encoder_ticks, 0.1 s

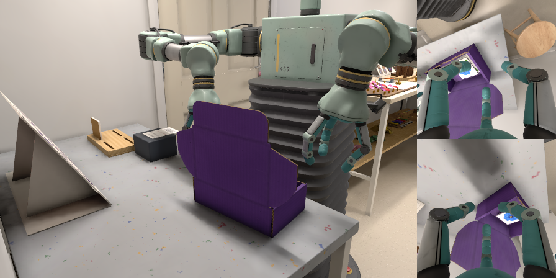R joints 92 36 -97 118 99 -84 8, 484 -92 122, 25 19 -95, -23 96 14, 50, tips 0 -33 146, 28 17 146, -29 17 146. L joints 76 50 -65 107 127 -117 2, 492 238 163, 7 -18 -98, 4 98 -18, 64, tips 0 40 147, 35 -20 147, -35 -20 147. Torso joints 369. Base. Camera 1099 415 416, -74 -59 -33, -62 79 -3
3091,2459,944,3394,3175,1087,2134,50,0,-33,146,28,17,146,-29,17,146,2915,2619,1304,3266,3495,718,2073,64,0,40,147,35,-20,147,-35,-20,147,369,0,0,2048

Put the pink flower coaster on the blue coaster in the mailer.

3074,2577,942,3462,3120,1084,1998,50,0,-34,146,28,17,147,-28,17,146,2915,2619,1304,3266,3495,718,2074,64,0,40,147,34,-20,146,-35,-20,147,369,0,0,2048
